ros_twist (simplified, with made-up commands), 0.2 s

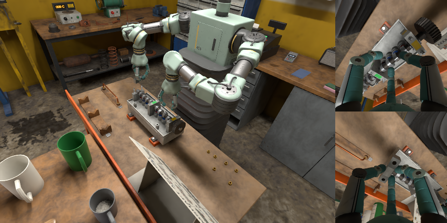R 385 -219 218, 0 -1 -100, -16 99 -1, 22, tips 0 -22 146, 14 9 145, -15 10 146. L 389 68 199, 0 0 -100, 28 96 0, 44, tips 0 30 146, 26 -15 147, -26 -15 147. Base. Camera 885 609 780, -50 -57 -65, -77 63 5

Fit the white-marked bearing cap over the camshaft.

right_twist: {linear: {x: 0.081, y: 0.069, z: -0.014}, angular: {x: 0.00, y: -0.03, z: -0.33}}
right_gripper: {position: 0.007}
right_thumb: {thumb_x: 0.000, thumb_y: 0.000, thumb_z: 0.000}
right_index: {index_x: 0.000, index_y: 0.000, index_z: 0.000}
right_middle: {middle_x: 0.000, middle_y: 0.000, middle_z: 0.000}
left_twist: {linear: {x: 0.001, y: -0.002, z: 0.000}, angular: {x: 0.00, y: 0.00, z: 0.00}}
left_gripper: {position: 0.044}
left_thumb: {thumb_x: 0.000, thumb_y: 0.000, thumb_z: 0.000}
left_index: {index_x: 0.000, index_y: 0.000, index_z: 0.000}
left_middle: {middle_x: 0.000, middle_y: 0.000, middle_z: 0.000}
cmd_vel: {linear: {x: 0.000, y: 0.000}, angular: {z: 0.00}}
